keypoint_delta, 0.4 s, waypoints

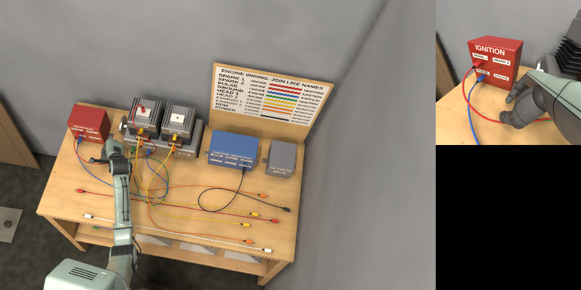R -400 1719 771, -50 86 3, 13 4 99, 11, tips 20 34 149, 21 77 150, 8 52 89, -14 49 80. Base. Camera 1746, 5 90 44, 100 -6 0

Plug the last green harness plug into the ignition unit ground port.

R506509488501499487498499497t500500499i500500500m500500500r500500499 B500500500
